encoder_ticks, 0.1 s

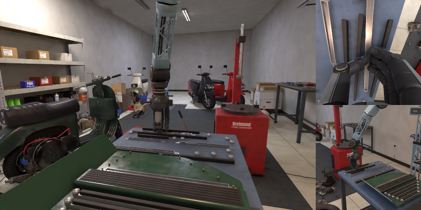R joints 20 91 -24 70 54 30 23, 643 -415 847, 1 0 -100, -6 -100 0, 1, tips 0 -10 174, 30 9 175, 0 15 178, -30 8 176. Torso joints 917. Camera 524 501 1142, 14 -97 -18, -99 -13 -2
2280,3082,1777,2847,2667,2388,2310,1,0,-10,174,30,9,175,0,15,178,-30,8,176,917

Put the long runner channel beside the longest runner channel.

2280,3083,1777,2846,2667,2387,2311,0,0,8,164,30,-5,168,0,14,179,-30,-5,168,917
